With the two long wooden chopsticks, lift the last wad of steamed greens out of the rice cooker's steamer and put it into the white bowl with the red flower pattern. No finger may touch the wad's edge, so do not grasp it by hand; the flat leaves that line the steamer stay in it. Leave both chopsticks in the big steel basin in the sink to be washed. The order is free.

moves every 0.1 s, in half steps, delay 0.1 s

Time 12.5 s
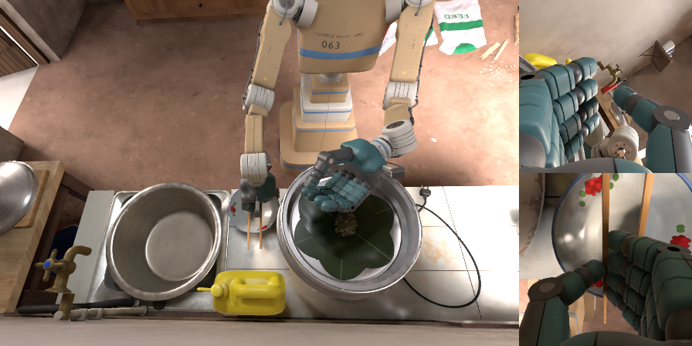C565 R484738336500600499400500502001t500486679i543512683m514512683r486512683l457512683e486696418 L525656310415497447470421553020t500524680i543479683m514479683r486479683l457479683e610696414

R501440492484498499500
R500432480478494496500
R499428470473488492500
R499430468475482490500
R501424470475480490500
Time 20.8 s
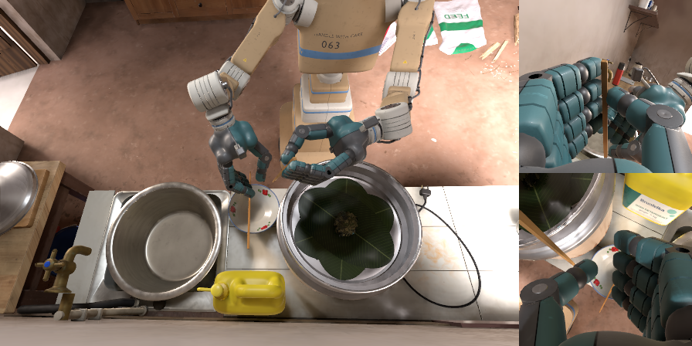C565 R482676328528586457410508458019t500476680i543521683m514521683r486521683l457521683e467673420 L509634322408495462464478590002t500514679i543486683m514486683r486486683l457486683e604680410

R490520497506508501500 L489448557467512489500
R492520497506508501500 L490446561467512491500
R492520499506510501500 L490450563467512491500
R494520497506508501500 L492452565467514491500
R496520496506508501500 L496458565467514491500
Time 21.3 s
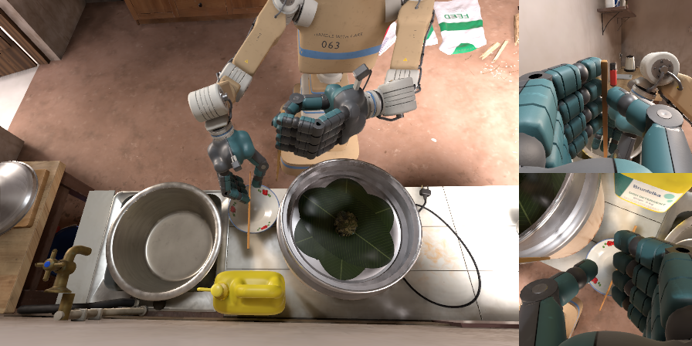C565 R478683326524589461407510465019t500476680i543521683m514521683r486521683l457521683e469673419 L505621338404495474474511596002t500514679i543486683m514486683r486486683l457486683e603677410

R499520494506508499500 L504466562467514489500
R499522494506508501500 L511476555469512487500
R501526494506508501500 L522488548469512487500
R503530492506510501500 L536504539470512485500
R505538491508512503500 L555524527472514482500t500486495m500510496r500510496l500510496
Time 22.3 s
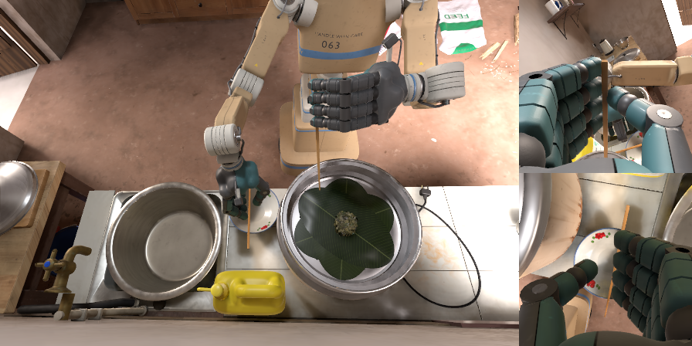C565 R477707322513596477401510488019t500476680i543521683m514521683r486521683l457521683e479675414 L532628351400507496500552585002t500514679i543487683m514487683r486487683l457487683e623681407

R495554514515514509500 L599506461516502519500
R494548519513512509500 L596496455514498523500
R496544520513510509500 L592488453514496525500
R496538520513508507500 L586486454514494525500
R498530518511506507500 L575486459510492523500
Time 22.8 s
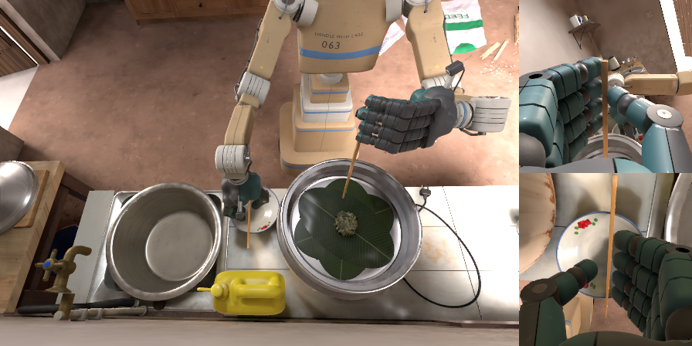C565 R474722325504599490400504500019t500476680i543521683m514521683r486521683l457521683e484677412 L557627338401487495490540591002t500514679i543487683m514487683r486487683l457487683e639684408

R499522516509506505500 L561488466508492519500
R501514516506504503500 L546488478505494514500
R501506514 L531492487503494508500
R503500512500500502500 L516494497500496504500
hold
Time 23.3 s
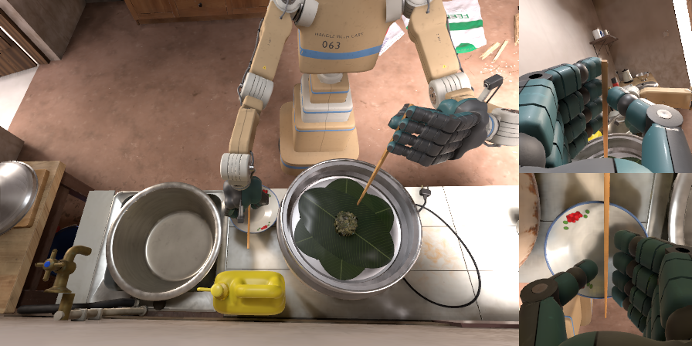C565 R474726327500600495400500502019t500476680i543521683m514521683r486521683l457521683e486677412 L568625332403477489481534592002t500514679i543487683m514487683r486487683l457487683e645685409

R503496508
hold
R503502510500502500500
R503518516504502500500
R502534520
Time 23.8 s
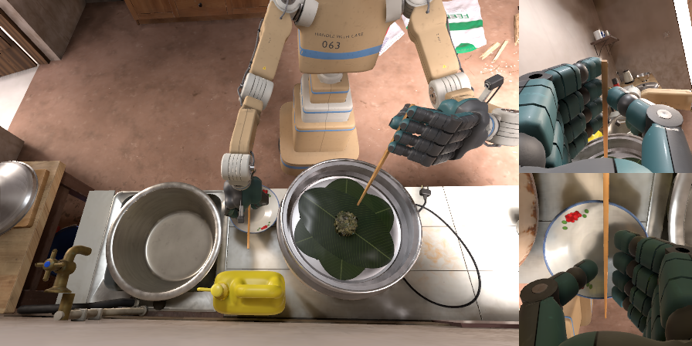C565 R474729327500600496400500503019t500476680i543521683m514521683r486521683l457521683e486678412 L568625332403477488481534592002t500514679i543487683m514487683r486487683l457487683e644685409

R502538520504500500500
R502538518
R503530512
R503522510
hold
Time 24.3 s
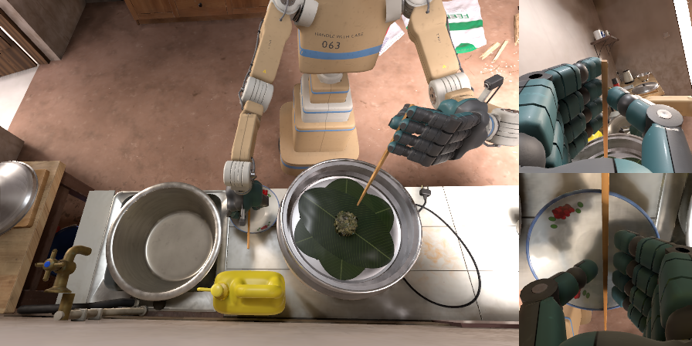C565 R474739329500600498400500503019t500476680i543521683m514521683r486521683l457521683e486683413 L568625332403477488481534592002t500514679i543487683m514487683r486487683l457487683e644685409

hold
hold
hold
Rt500505500i500496500m500496500r500496500l500496500
Ri500495500m500495500r500495500l500495500
Rt500505500i500495500m500495500r500495500l500495500
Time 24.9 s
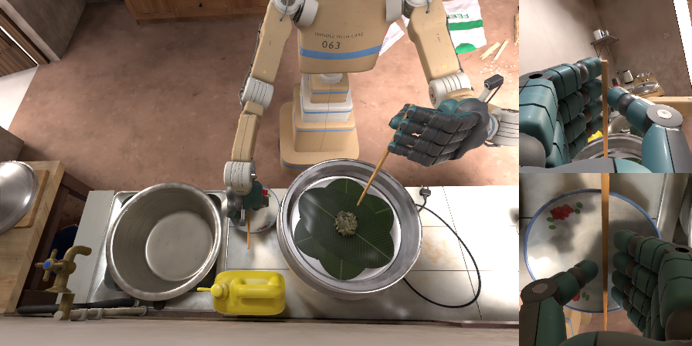C565 R474739329500600498400500503015t500478680i543518683m514518683r486518683l457518683e486684413 L568625332403477488481534592002t500514679i543487683m514487683r486487683l457487683e644685409

Rt500505500i500495500m500495500r500495500l500495500
Rt500505500i500495500m500495500r500495500l500495500
Rt500505500i500495500m500495500r500495500l500495500
Rt500505500i500495500m500495500r500495500l500495500
Rt500501500i500499500m500499500r500499500l500499500
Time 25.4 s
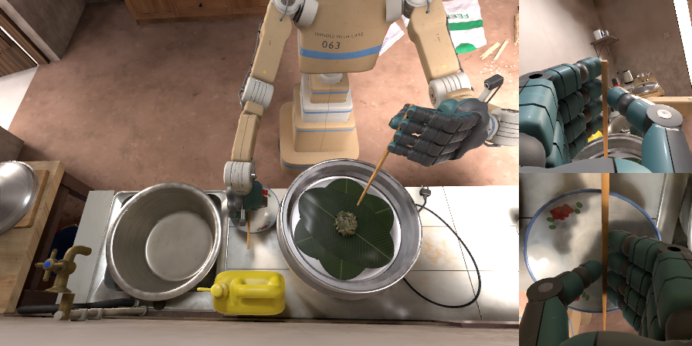C565 R473739329500600498400500503004t500483681i543512684m514512684r486512684l457512684e486684413 L568625332403477488481534592002t500514679i543487683m514487683r486487683l457487683e644685409

Rt500507497i500498499m500498499r500498499l500498499 Lt500487496
Rt500514493i500495497m500495497r500495497l500495497
Rt500521490i500492496m500492496r500492496l500492496
hold
Ri500491497m500491497r500491497l500491497
Rt500518492
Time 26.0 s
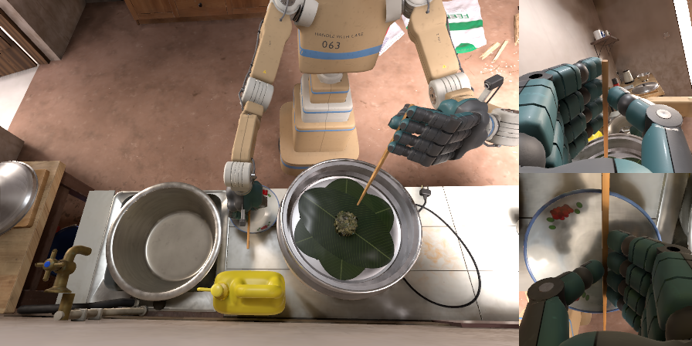C565 R473739329500600498400500503001t500485680i543512683m514512683r486512683l457512683e486684413 L568625332403477488481534592002t500515680i543487683m514487683r486487683l457487683e644685409

hold
hold
R503470506
R504444504496498498500
R509432493485494493500
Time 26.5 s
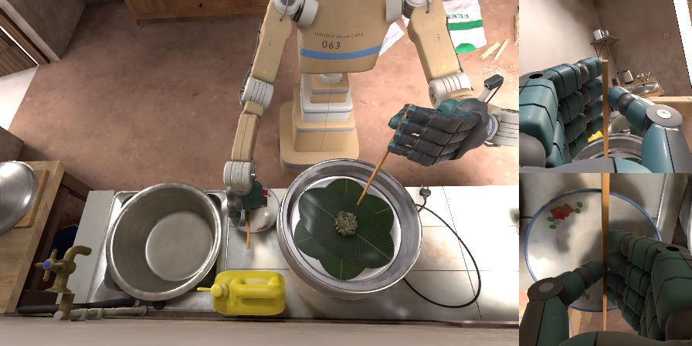C565 R474735329500600498400500503001t500485680i543512684m514512684r486512684l457512684e485682413 L568625332403477488481534592002t500515680i543487683m514487683r486487683l457487683e644685409

R513438485477490488500
R516440478473488486500
R518442480471488487500
R523440488469486487500
R526434498467486489500
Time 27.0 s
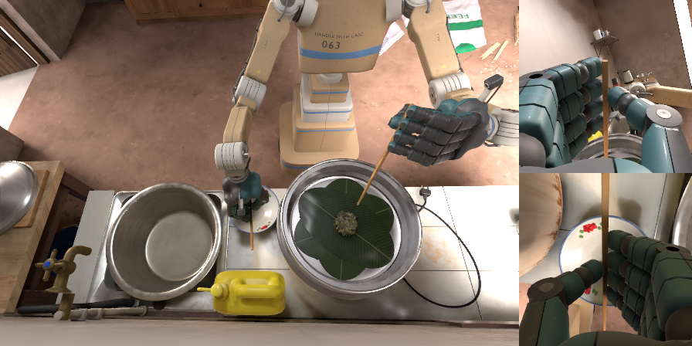C565 R477719323512596475401510491001t500485680i543512684m514512684r486512684l457512684e476687418 L568625332403477489481534592002t500515680i543487683m514487683r486487683l457487683e644685409

R531424505467488493500
R531418513468492497500
R525418512468502503500
R515422507471512509500
R501424494475520510500
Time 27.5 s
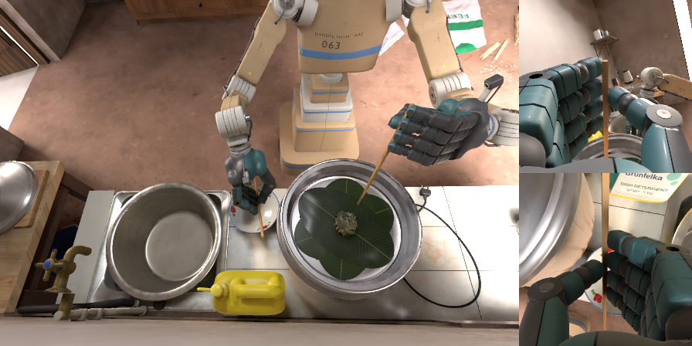C565 R484698324514584447402506483001t500485680i543512684m514512684r486512684l457512684e468694425 L568625332403477489481534592002t500515680i543487683m514487683r486487683l457487683e644685409

R490424481477526508500
R485418469476528504500
R485414465476526502500
R491408463478524500500
R494406458478522496500
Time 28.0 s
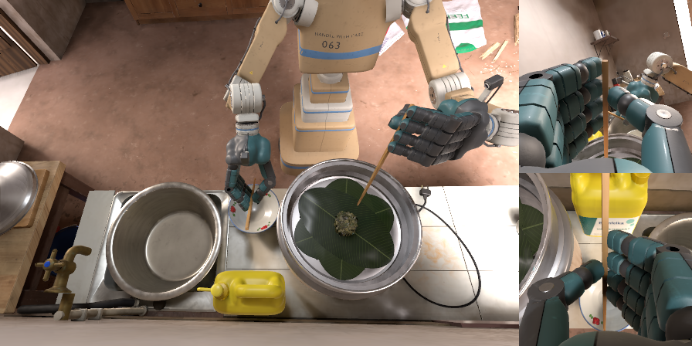C565 R481676316495570429400500507001t500485680i543512684m514512684r486512684l457512684e473687420 L568625332403477488481534592002t500515680i543487683m514487683r486487683l457487683e644685409

R500406458475520492500
R506408457475516490500
R514408457475514488500 L502496504
R522412454474512484500
R535422447476508478500
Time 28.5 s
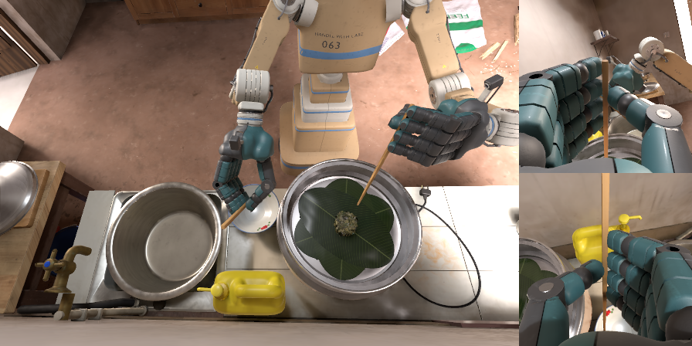C565 R481651303489554417403513522001t500485680i543512684m514512684r486512684l457512684e481675413 L568625332403477488481534592002t500515680i543487683m514487683r486487683l457487683e644685409

R549438441478504476500
R563468438482500474500
R573500439488496473500
R577528445492490475500
R578544453492486481500
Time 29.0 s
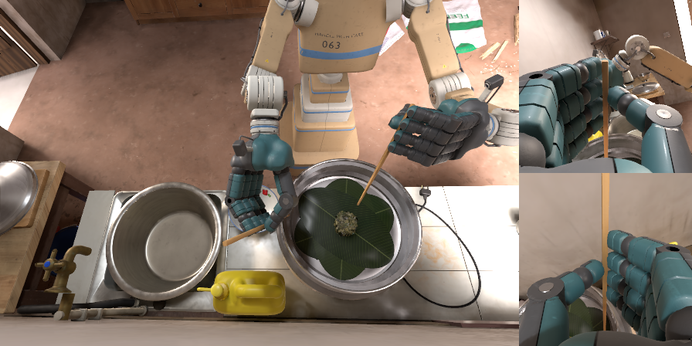C565 R497642285500543410410539519001t500485680i543512684m514512684r486512684l457512684e492667409 L568625332403477488481534592002t500515680i543487683m514487683r486487683l457487683e644685409

R579548463493480487500
R582544474491472491500
R579530489486468495500
R568516500482468502500
R559502511480468506500
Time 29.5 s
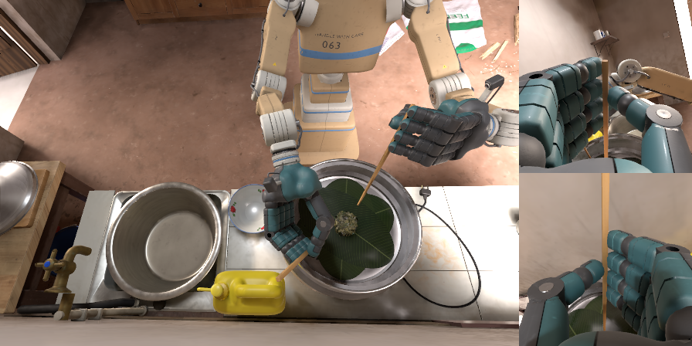C565 R518653276524534409412547495001t500485680i543512684m514512684r486512684l457512684e497674409 L568625332403477488481534592002t500515680i543487683m514487683r486487683l457487683e644685409

R554492517479470508500t500517493i500491496m500491496r500491496l500491496
R546482522477472508500
R541476526477474508500
R533476527479478508500
R526480524483482508500
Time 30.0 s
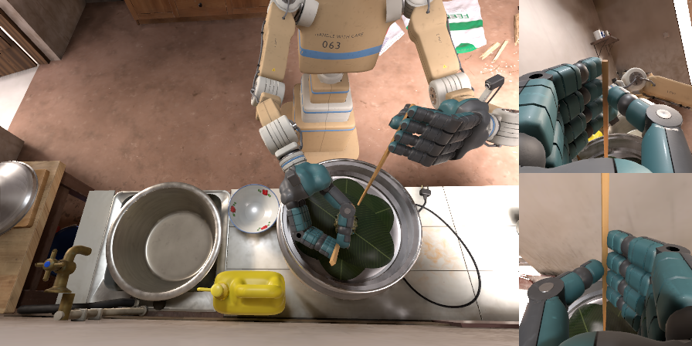C565 R531649281545518412414536464001t500484680i543511683m514511683r486511683l457511683e495681410 L568625332403477488481534592002t500515680i543487683m514487683r486487683l457487683e644685409

R522480518484486505500
R515484515488490503500
R509492511494494501500
hold
hold
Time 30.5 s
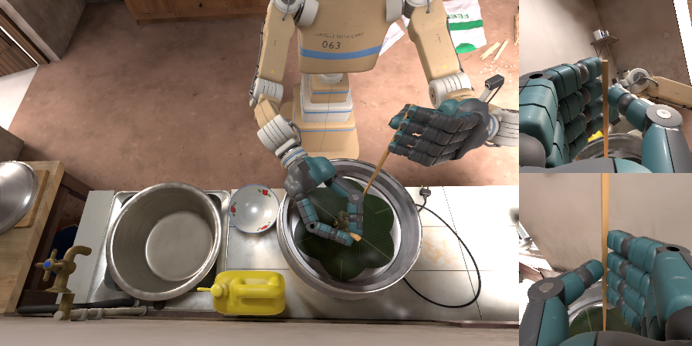C565 R535646284552511415417528452001t500484680i543511683m514511683r486511683l457511683e494682411 L568625332403477489481534592002t500515680i543487683m514487683r486487683l457487683e644685409

hold
hold
R501494506
Re507490493 Le493494495
Re507492491 Le493496493
R502496504e509494491 L500494504e493496491
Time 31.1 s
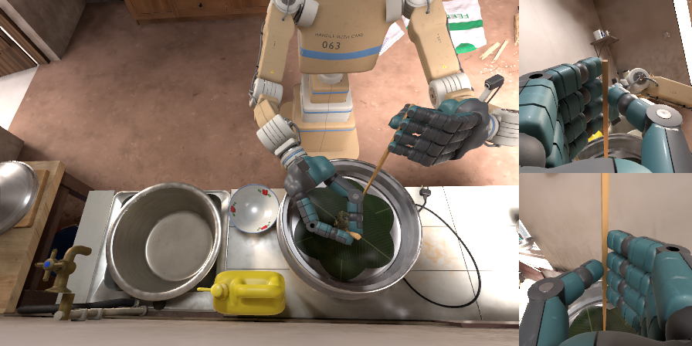C565 R535646284552511416417528452001t500484680i543511683m514511683r486511683l457511683e494683411 L568625332403477488481534592002t500515680i543487683m514487683r486487683l457487683e644686408

Re507494491 Le493496491
Re507496489 Le493498491
Re507498489 Le493500491
Re507500489 Le493502489
R500494504e507500487 Le493504489
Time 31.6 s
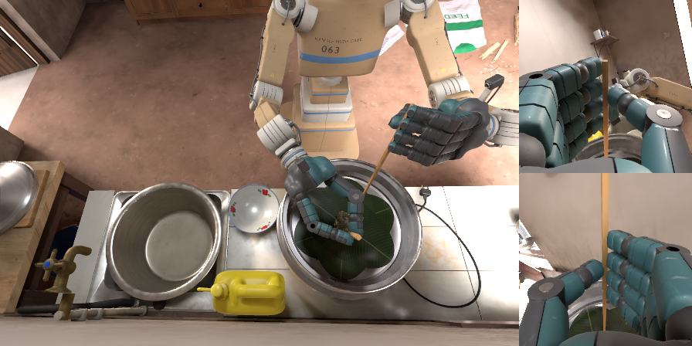C565 R536646284552511416417528452001t500484680i543511683m514511683r486511683l457511683e494685409 L568625332403477488481534592002t500515680i543487683m514487683r486487683l457487683e645688407

Re507500487 Le493504487
Re507502487 Le493504487
Re507504487 L501494506e493506487
Re507506485 Le493506487
Re509506485 L502494504500500502500e493508485
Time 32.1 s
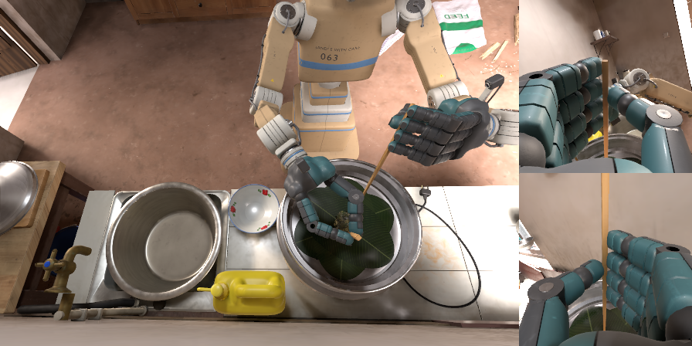C565 R535646284552511416417528452001t500484680i543511683m514511683r486511683l457511683e494688406 L568625332403477489481534592002t500515680i543487683m514487683r486487683l457487683e645691404

Re509506485 L502494504e493508485
Re509504485 Le493508485
Re509504485 Le491506485
R501494506e509504487 Le491506487
Re509504487 Lt500486494i500507497e491506487
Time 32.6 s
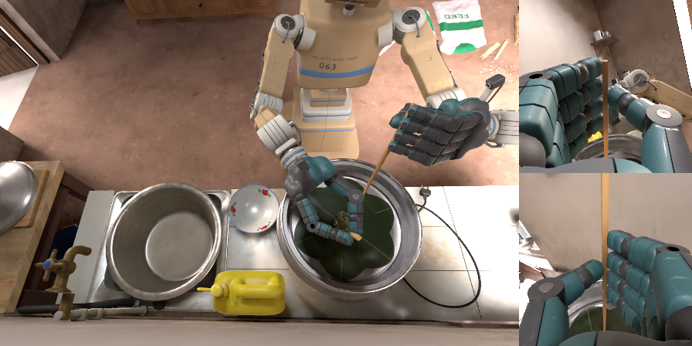C565 R535645284552511416417528452001t500484680i543511683m514511683r486511683l457511683e494692403 L568625332404476489481534592002t500515680i543487683m514487683r486487683l457487683e645695400

Re509504487 Le491506487
Re511504487 Le491506487
Re511504487 Le491506487
Re511504487 Le491508487
Re511504487 L501496506e491508487
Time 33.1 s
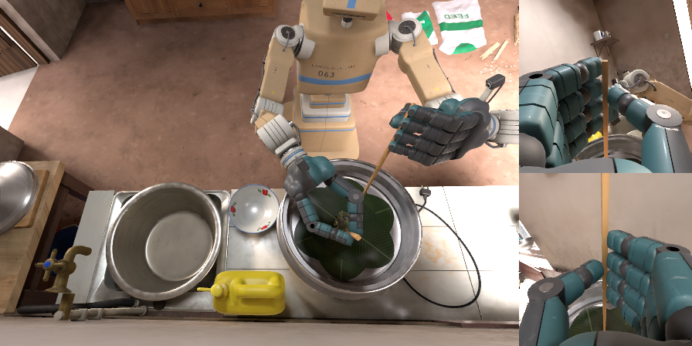C565 R535645284552511416417529452001t500484680i543511683m514511683r486511683l457511683e494695400 L568625332404476489481534592002t500515680i543487683m514487683r486487683l457487683e644698397

Re511504487 Le491506487
Re511504489 Le491506487
Re511504489 Le489506489
Re513504489 Le489506489
R502496504e513504489 Le489506489
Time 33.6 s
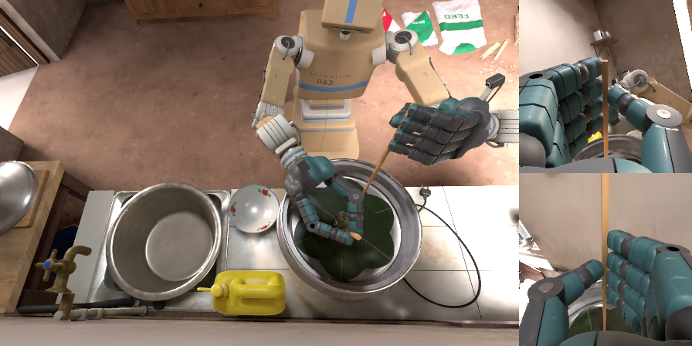C565 R535645284552511416417529452001t500484680i543511683m514511683r486511683l457511683e495697398 L568625332404476489481534592002t500515680i543487683m514487683r486487683l457487683e643701394

Re513504489 Le489506489
Re513504491 Le489506489
Re511504491 Le489506489
Re513502491 Le489506489
Re513504491 Le487506491
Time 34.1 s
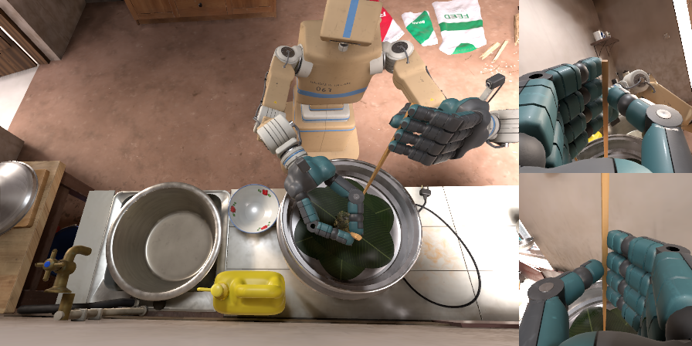C565 R535645284552511416417529452001t500484680i543511683m514511683r486511683l457511683e496699395 L568624332404476489481534592002t500515680i543487683m514487683r486487683l457487683e642703392

Re513504491 Le487506491
Re513502493 L500498504e487506491
R500498504e513502493 Le487506491
Re513502493 Le487506491
Re514502495 Le487504493
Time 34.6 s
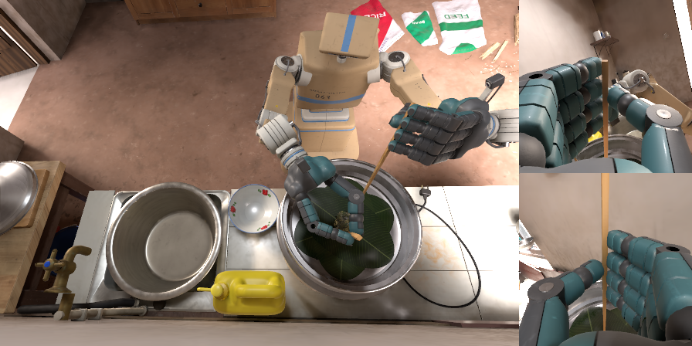C565 R535646283552511416417529452001t500484680i543511683m514511683r486511683l457511683e498701393 L568625332404476488481534592002t500515680i543487683m514487683r486487683l457487683e641705390

Re514500495 Le487504493
R500504502500500502500e516502495 L502504502e487508493
R502498502e516498497 L502500502500500500500e488502495
Re514498499 L501496506e488500495
Re512500499 Le488502497
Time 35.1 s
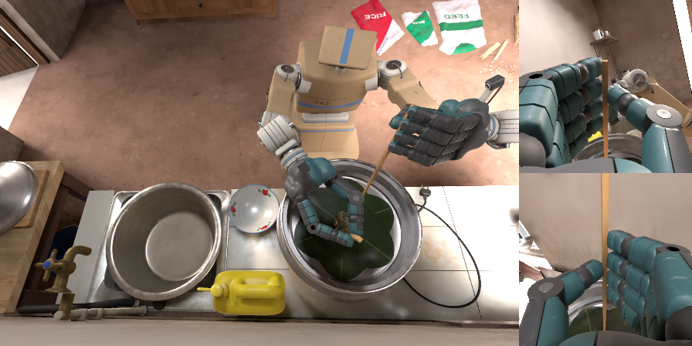C565 R535646283553511416417528452001t500484680i543511683m514511683r486511683l457511683e500702392 L568625332403477489481534592002t500515680i543487683m514487683r486487683l457487683e639706388

R501498506t500516494e512500499 Le490502497
hold
Re508498499 L500500502e492502499
Le492502499
hold
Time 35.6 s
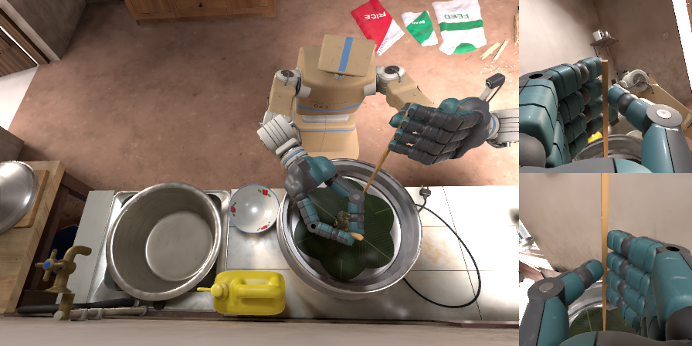C565 R535645284553511416417528452001t500484680i543511683m514511683r486511683l457511683e501702392 L568625332403476489481534592002t500515680i543487683m514487683r486487683l457487683e638706388

R500502502 L502502502
hold
L500500504
hold
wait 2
R502500504500498500500 L500500504
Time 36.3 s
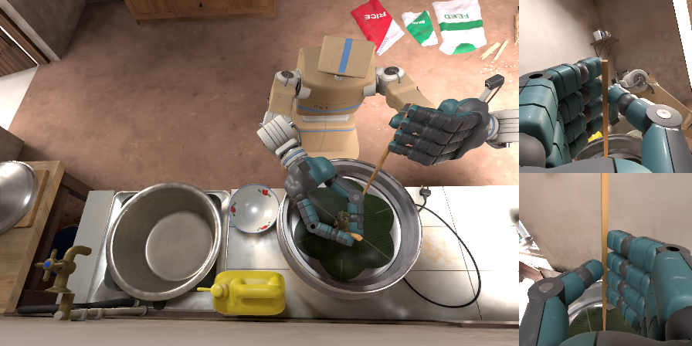C565 R535646284552511416417528452001t500484680i543511683m514511683r486511683l457511683e501702392 L568625332404476488481534592002t500515680i543487683m514487683r486487683l457487683e638707388

R504510504498490500500 L501514508498504498500
R505520506496482498500 L501530510494508497500
R504530504496476498500 L501542508492508497500
R504532504494472499500 L499544510492510497500
R507532507494474499500 L501544514494510497500
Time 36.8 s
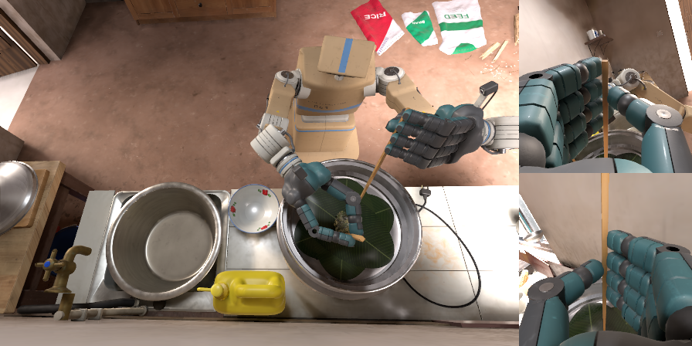C565 R537651283564509424425527440001t500484680i543511683m514511683r486511683l457511683e498704392 L568633333403478494486538591002t500515680i543487683m514487683r486487683l457487683e639713386

R505534510494480499500 L501542512494508499500
R507532511496484500500 L501536506496506498500
R505526510498488500500 L500526504498504498500
R505510510498494500500 L501512508
L503502506498502500500
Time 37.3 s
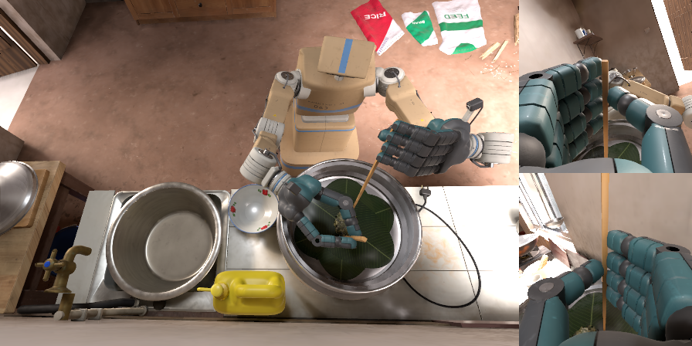C565 R538659284576505435436524427001t500484680i543511683m514511683r486511683l457511683e495709391 L568643335402479501492542590002t500515680i543487683m514487683r486487683l457487683e641721384

R503498508
hold
hold
hold
L498498504
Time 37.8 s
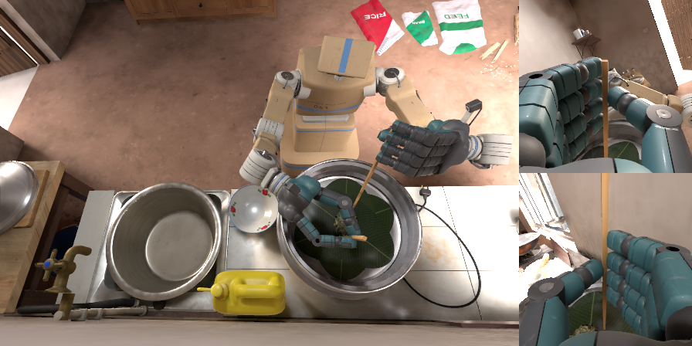C565 R538659284576505435436524427001t500484680i543511683m514511683r486511683l457511683e495709391 L568643335402479502492543590002t500515680i543487683m514487683r486487683l457487683e641721384

hold
hold
L500498502
hold
hold
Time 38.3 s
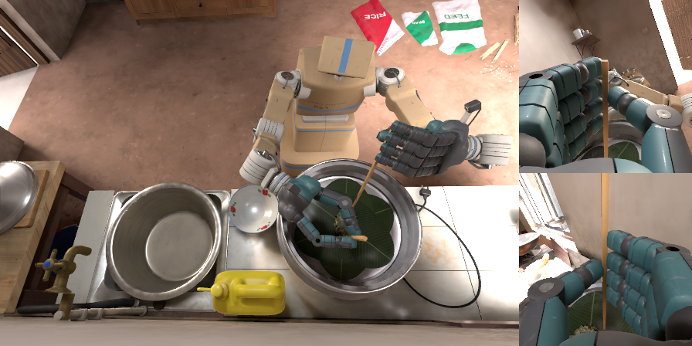C565 R538659284576505435436524427001t500484680i543511683m514511683r486511683l457511683e495709391 L568643334402479502492543590002t500515680i543487683m514487683r486487683l457487683e641721384

R503504510 L500502502
R505508512 L500506498500498500500
R505510512 L497508494
R505506514498500500500 L497504492
R505502516 L497500492
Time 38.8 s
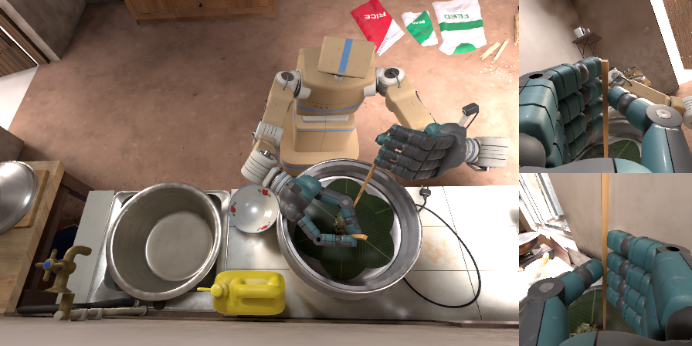C565 R539661286575505435435524427001t500484680i543511683m514511683r486511683l457511683e493715389 L567645333402479501492542590002t500515680i543487683m514487683r486487683l457487683e640722384

R506500518 L495498494
R508498517 L495498494
R507498515 L495498494
R505498514 L497496494
R505496512 L497496494
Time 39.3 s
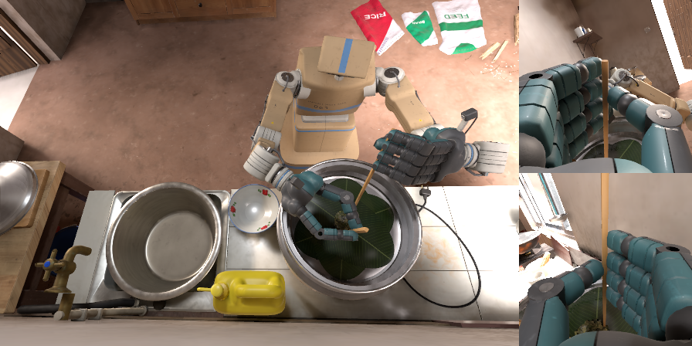C565 R540662289575505435435523427001t500484680i543511683m514511683r486511683l457511683e492719388 L566645330402480501492543590002t500515680i543487683m514487683r486487683l457487683e638719384

R505496512 L498496496
R505496512 L498498498
hold
L500496502
hold
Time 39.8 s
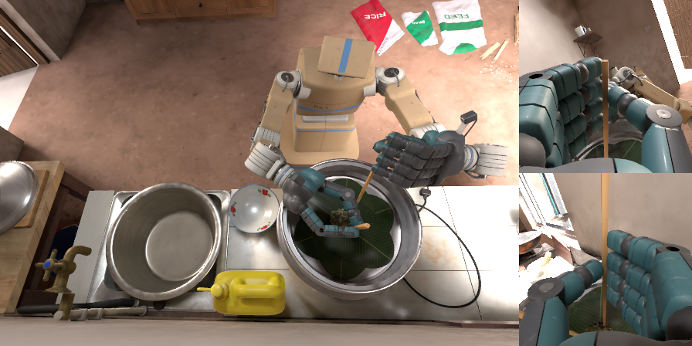C565 R541662290576505435436523427001t500484680i543511683m514511683r486511683l457511683e491720388 L565645328402480501492542590002t500515680i543487683m514487683r486487683l457487683e637718384

hold
hold
hold
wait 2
R495496494 L507496515
R491492485 L512492527
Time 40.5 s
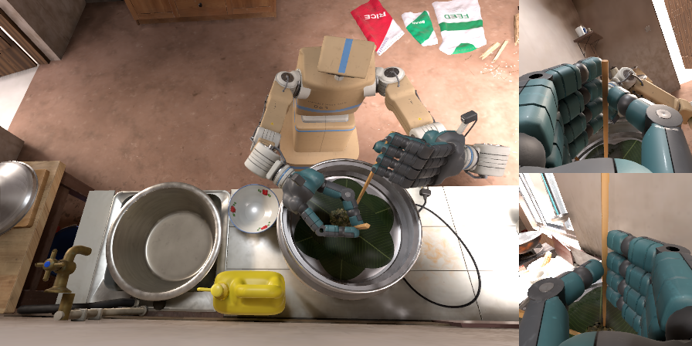C565 R540661289576505435436523427001t500484680i543511683m514511683r486511683l457511683e492719388 L565645329402480501492543590002t500515680i543487683m514487683r486487683l457487683e638719384

R494482480 L519484534
R494476480502502500500 L523478534498500498500
R478482478508510495500 L524482526494502499500
R458492476513518491500 L521492514490502499500
R443502473515520489500 L516506505488502499500
